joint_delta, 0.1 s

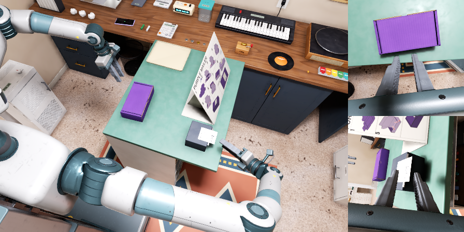R joints 35 90 -78 76 4 63 -51, 465 -584 110, 51 76 -40, -1 -46 -89, 32. L joints 103 22 -109 97 -75 62 -17, 610 9 205, 1 -24 -97, -100 -6 0, 26. Torso joints 723. Base. Camera -16 -484 1101, 48 15 -86, 32 -95 1

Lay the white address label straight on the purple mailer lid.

R497486498482510507496500 L500501500501500500500500 B500500500
